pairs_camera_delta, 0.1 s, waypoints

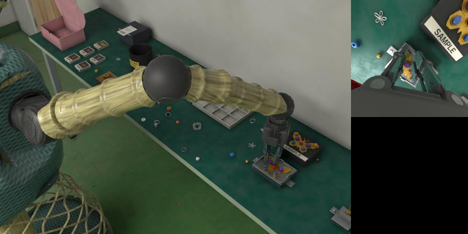R 347 136 1441, 5 75 66, 92 23 -32, 21. Camera 1923, -5 -75 -66

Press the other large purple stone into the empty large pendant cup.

position x=+1 y=+1 z=+1 rotation rx=-0.3 ry=-0.3 rz=-0.5 grip=+1
